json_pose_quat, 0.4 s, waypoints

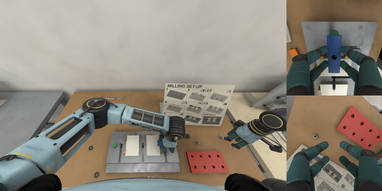R 272 -450 158, 0 0 -100, -57 82 0, 22, tips 19 -19 131, 19 19 131, -19 19 131, -19 -19 131. L 270 -127 93, 0 0 -100, -100 0 0, 23, tips 19 19 131, 19 -20 131, -19 -20 131, -19 20 131. Base. Head 0 50. Camera 130 -3 669, 64 0 -76, 0 -100 0
{"right": {"position": [0.272, -0.450, 0.158], "rotation": [0.001, 0.298, -0.954, -0.001], "gripper": 0.022, "thumb": [0.019, -0.019, 0.131], "index": [0.019, 0.019, 0.131], "middle": [-0.019, 0.019, 0.131], "ring": [-0.019, -0.019, 0.131]}, "left": {"position": [0.270, -0.127, 0.093], "rotation": [0.000, 0.707, -0.707, 0.001], "gripper": 0.023, "thumb": [0.019, 0.019, 0.131], "index": [0.019, -0.020, 0.131], "middle": [-0.019, -0.020, 0.131], "ring": [-0.019, 0.020, 0.131]}, "base": [0.000, 0.000, 0.000], "head": [-0.001, 0.868]}

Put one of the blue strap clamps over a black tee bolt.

{"right": {"position": [0.271, -0.450, 0.158], "rotation": [0.002, 0.298, -0.954, -0.001]}, "left": {"position": [0.270, -0.127, 0.067], "rotation": [0.000, 0.707, -0.707, 0.002], "gripper": 0.008, "thumb": [0.019, 0.012, 0.128], "index": [0.019, -0.008, 0.127], "middle": [-0.019, -0.009, 0.127], "ring": [-0.019, 0.009, 0.127]}}
